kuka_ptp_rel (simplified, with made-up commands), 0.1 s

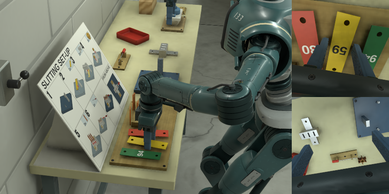R joints 119 53 -95 119 -66 98 -114, 364 -202 237, 0 0 -100, 0 100 0, 110. L joints 94 77 -107 120 -96 78 -144, 366 342 29, 1 0 -100, 13 99 0, 44. Torso joints 387. Base. Camera 216 1493 891, 12 -85 -52, -99 -15 1

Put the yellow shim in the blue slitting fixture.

L: GRIP(30.6)
